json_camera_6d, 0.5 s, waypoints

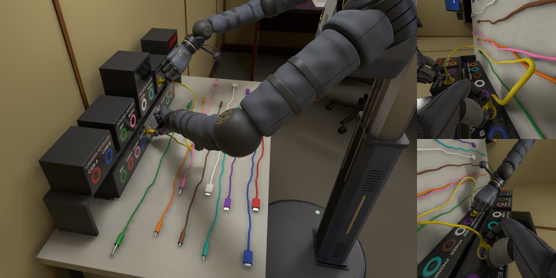R -156 -215 1100, -68 51 52, -12 62 -77, 2, tips 17 35 123, 17 58 125, 7 45 63, -10 43 56, -22 42 51. L -184 -27 1047, -75 38 55, -26 59 -76, 1, tips 17 -36 124, 16 -59 125, 7 -45 63, -10 -43 56, -22 -42 51. Base. Camera 673, 0 -79 -61
{"right": {"position": [-0.156, -0.215, 1.100], "rotation": [0.721, 0.592, 0.361, -0.123, 0.622, -0.774], "gripper": 0.002, "thumb": [0.017, 0.035, 0.123], "index": [0.017, 0.058, 0.125], "middle": [0.007, 0.045, 0.063], "ring": [-0.010, 0.043, 0.056], "little": [-0.022, 0.042, 0.051]}, "left": {"position": [-0.184, -0.027, 1.047], "rotation": [0.612, 0.713, 0.343, -0.259, 0.590, -0.764], "gripper": 0.001, "thumb": [0.017, -0.036, 0.124], "index": [0.016, -0.059, 0.125], "middle": [0.007, -0.045, 0.063], "ring": [-0.010, -0.043, 0.056], "little": [-0.022, -0.042, 0.051]}, "base": [0.000, 0.000, 0.000]}

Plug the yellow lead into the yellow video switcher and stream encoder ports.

{"right": {"position": [-0.148, -0.215, 1.097], "rotation": [0.721, 0.595, 0.355, -0.123, 0.615, -0.779], "gripper": 0.009, "thumb": [0.017, 0.030, 0.123], "index": [0.016, 0.064, 0.125], "middle": [0.007, 0.045, 0.063], "ring": [-0.010, 0.043, 0.056], "little": [-0.022, 0.042, 0.051]}, "left": {"position": [-0.175, -0.031, 1.041], "rotation": [0.611, 0.713, 0.343, -0.258, 0.590, -0.765], "gripper": 0.009, "thumb": [0.016, -0.030, 0.124], "index": [0.016, -0.064, 0.125], "middle": [0.007, -0.045, 0.063], "ring": [-0.010, -0.043, 0.055], "little": [-0.022, -0.042, 0.051]}, "base": [0.000, 0.000, 0.000]}
